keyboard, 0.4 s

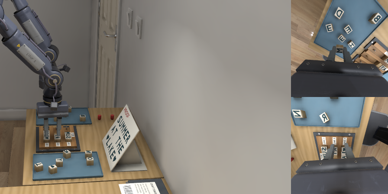R -297 732 1505, 0 100 0, -94 0 -34, 33. L -363 726 1786, 0 100 0, 67 1 -74, 23. Base. Camera 796, 3 35 94, 100 -8 0

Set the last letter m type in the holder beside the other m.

R> a5 s71 q6 L> d42 s70 e48 x23
